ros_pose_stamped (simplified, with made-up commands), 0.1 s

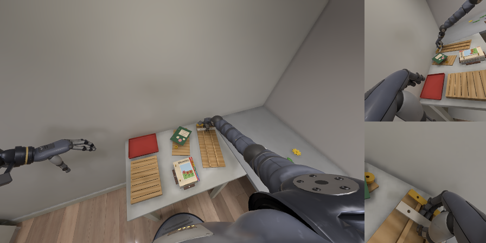R 646 -394 27, 0 1 -100, 98 -21 0, 18, tips 15 29 124, 23 62 125, 7 62 126, -10 40 63, -21 40 56. L 484 314 281, 0 -24 -97, -51 84 -21, 96, tips 15 12 123, 21 -106 124, 4 -106 125, -13 -107 122, -28 -104 102. Base. Camera 126 -25 771, 64 -21 -74, -31 -95 0
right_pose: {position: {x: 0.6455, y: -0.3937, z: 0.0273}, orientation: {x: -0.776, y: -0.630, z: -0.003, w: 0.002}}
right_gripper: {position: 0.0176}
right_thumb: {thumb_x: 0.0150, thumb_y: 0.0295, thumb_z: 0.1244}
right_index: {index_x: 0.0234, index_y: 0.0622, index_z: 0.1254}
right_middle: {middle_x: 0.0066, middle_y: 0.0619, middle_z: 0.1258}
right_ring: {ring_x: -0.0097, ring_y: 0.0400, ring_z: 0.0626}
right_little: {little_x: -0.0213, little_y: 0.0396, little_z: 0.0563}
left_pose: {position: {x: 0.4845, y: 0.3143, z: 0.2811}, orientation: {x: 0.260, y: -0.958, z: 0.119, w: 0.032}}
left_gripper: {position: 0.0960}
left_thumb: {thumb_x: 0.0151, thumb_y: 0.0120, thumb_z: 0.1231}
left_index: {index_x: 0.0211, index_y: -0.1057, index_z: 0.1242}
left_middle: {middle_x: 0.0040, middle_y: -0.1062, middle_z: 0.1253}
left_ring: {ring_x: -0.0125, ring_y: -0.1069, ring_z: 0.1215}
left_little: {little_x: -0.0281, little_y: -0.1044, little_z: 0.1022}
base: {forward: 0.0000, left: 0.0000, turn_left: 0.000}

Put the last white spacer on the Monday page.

right_pose: {position: {x: 0.6455, y: -0.3936, z: 0.0273}, orientation: {x: -0.776, y: -0.630, z: -0.003, w: 0.002}}
right_gripper: {position: 0.0030}
right_thumb: {thumb_x: 0.0158, thumb_y: 0.0367, thumb_z: 0.1228}
right_index: {index_x: 0.0229, index_y: 0.0584, index_z: 0.1244}
right_middle: {middle_x: 0.0065, middle_y: 0.0582, middle_z: 0.1247}
right_ring: {ring_x: -0.0097, ring_y: 0.0400, ring_z: 0.0603}
right_little: {little_x: -0.0213, little_y: 0.0406, little_z: 0.0542}
left_pose: {position: {x: 0.4844, y: 0.3144, z: 0.2812}, orientation: {x: 0.260, y: -0.958, z: 0.119, w: 0.032}}
